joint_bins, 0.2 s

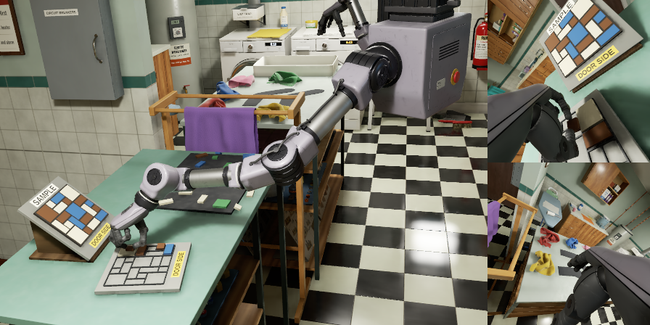R joints 65 23 87 23 -115 -1, 611 -426 402, 0 0 -100, 100 0 0, 96, tips 15 -12 123, 26 105 124, 5 106 125, -16 106 122, -40 102 103. L joints 7 58 61 28 -52 34, 392 816 42, -12 15 -98, -65 -76 -3, 8, tips 15 -29 109, 22 -59 110, 5 -45 63, -12 -43 56, -28 -40 51. Torso joints 789. Base. Camera -705 1423 783, 66 -64 -39, -72 -70 -7

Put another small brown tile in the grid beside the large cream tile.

128 128 128 128 128 128 255 128 128 128 128 128 128 128 128 128 128 128 128 128 128 128 135 125 115 124 133 126 0 128 128 128 128 128 128 128 128 128 128 128 128 128 128 128 128 128 128 128
